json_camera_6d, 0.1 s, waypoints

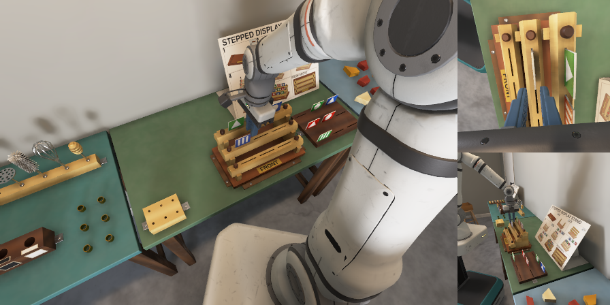R 68 -69 657, -1 55 83, -46 -74 48, 16. Camera 673, 0 -55 -83
{"arm": {"position": [0.068, -0.069, 0.657], "rotation": [-0.886, 0.382, -0.264, -0.464, -0.743, 0.483], "gripper": 0.016}}

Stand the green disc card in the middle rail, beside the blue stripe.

{"arm": {"position": [0.161, -0.104, 0.677], "rotation": [-0.885, 0.388, -0.255, -0.465, -0.740, 0.486], "gripper": 0.016}}
